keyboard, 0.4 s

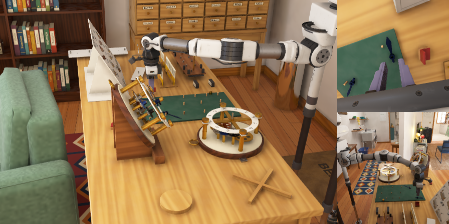R -62 787 1670, 0 100 0, -11 0 99, 25. Base. Camera 848, 1 48 88, 100 -2 0

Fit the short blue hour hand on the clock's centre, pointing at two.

> a2 f7 w1
